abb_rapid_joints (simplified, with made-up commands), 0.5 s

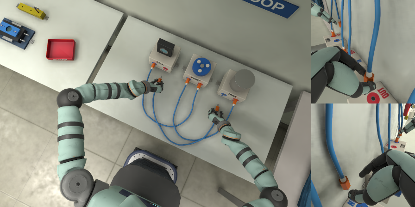R joints 67 56 -90 91 34 -15 -10, 583 -170 39, 74 -11 -67, 1 99 -14, 17, tips 13 18 104, 13 60 105, 5 36 62. L joints 78 55 -102 89 9 -9 19, 599 165 60, 75 8 -65, 1 99 14, 5, tips 14 -27 104, 13 -51 106, 6 -38 52. Torso joints 271. Base. Camera 287 47 1214, 17 7 -98, 41 -91 0
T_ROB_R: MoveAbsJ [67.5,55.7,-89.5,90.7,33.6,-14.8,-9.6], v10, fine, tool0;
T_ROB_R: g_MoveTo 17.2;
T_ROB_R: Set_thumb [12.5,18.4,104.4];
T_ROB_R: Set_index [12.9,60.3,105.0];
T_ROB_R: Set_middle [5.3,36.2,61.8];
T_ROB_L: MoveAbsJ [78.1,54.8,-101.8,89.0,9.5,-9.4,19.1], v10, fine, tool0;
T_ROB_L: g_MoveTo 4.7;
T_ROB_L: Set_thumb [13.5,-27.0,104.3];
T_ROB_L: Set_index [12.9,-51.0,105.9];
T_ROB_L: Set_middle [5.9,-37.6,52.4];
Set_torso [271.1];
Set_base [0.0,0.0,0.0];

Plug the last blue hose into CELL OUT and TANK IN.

T_ROB_R: MoveAbsJ [69.3,55.9,-92.1,90.0,34.3,-11.9,-11.0], v30, fine, tool0;
T_ROB_R: Set_thumb [12.2,18.4,104.4];
T_ROB_R: Set_index [12.4,59.9,104.8];
T_ROB_R: Set_middle [5.3,36.5,61.9];
T_ROB_L: g_MoveTo 0.0;
T_ROB_L: Set_thumb [13.7,-34.8,102.2];
T_ROB_L: Set_index [14.0,-42.6,103.5];
T_ROB_L: Set_middle [5.8,-37.6,52.4];
Set_base [0.2,0.0,0.0];
